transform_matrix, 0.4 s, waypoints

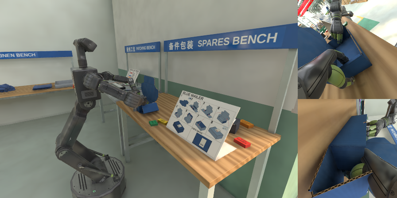R 523 -136 25, 71 0 -71, 5 100 4, 0, tips 14 39 123, 20 51 124, 5 52 124, -10 43 56, -22 42 51. L 505 118 51, 4 -13 -99, 3 99 -13, 40, tips 15 -20 124, 23 -74 125, 6 -74 125, -10 -40 65, -22 -39 59. Base. Camera -119 -1263 543, 47 83 -31, 86 -50 -3
right matrix: -0.707 0.046 0.705 0.523 0.065 0.998 -0.001 -0.136 -0.704 0.045 -0.709 0.025; gripper: 0.000; thumb: 0.014 0.039 0.123; index: 0.020 0.051 0.124; middle: 0.005 0.052 0.124; ring: -0.010 0.043 0.056; little: -0.022 0.042 0.051
left matrix: -0.999 0.034 0.041 0.505 0.029 0.991 -0.134 0.118 -0.045 -0.132 -0.990 0.051; gripper: 0.040; thumb: 0.015 -0.020 0.124; index: 0.023 -0.074 0.125; middle: 0.006 -0.074 0.125; ring: -0.010 -0.040 0.065; little: -0.022 -0.039 0.059
base: 0.000 0.000 0.000

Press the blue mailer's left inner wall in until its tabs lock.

right matrix: -0.715 0.056 0.697 0.523 0.068 0.998 -0.010 -0.139 -0.696 0.040 -0.717 0.017; thumb: 0.019 0.067 0.109; index: 0.020 0.038 0.118; middle: 0.005 0.038 0.116; ring: -0.011 0.042 0.056
left matrix: -0.999 0.029 0.013 0.504 0.027 0.992 -0.121 0.121 -0.017 -0.121 -0.993 0.039; thumb: 0.015 -0.019 0.124; middle: 0.006 -0.075 0.125; ring: -0.011 -0.040 0.069; little: -0.021 -0.039 0.059
